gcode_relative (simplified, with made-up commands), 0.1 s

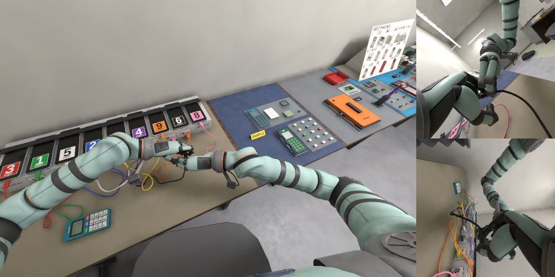R 381 24 888, 58 49 -65, -23 86 45, 0, tips 15 30 91, 16 45 92, 6 37 58. L 393 17 885, 1 -50 -86, -16 85 -50, 17, tips 14 -19 90, 14 -60 91, 5 -37 62. Base. Head -9 46. Camera 152 -12 1329, 57 -10 -82, -15 -99 2

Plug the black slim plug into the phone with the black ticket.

T1 G91 G1 X-0.2 Y-0.6 Z0.5 A-4.5 B-1.6 C0.1 S0.2
T2 G91 G1 X-0.6 Y1.0 Z1.4 A6.5 B1.6 C0.3 S16.6
T2 M100 (middle) 0.0 -0.6 1.7
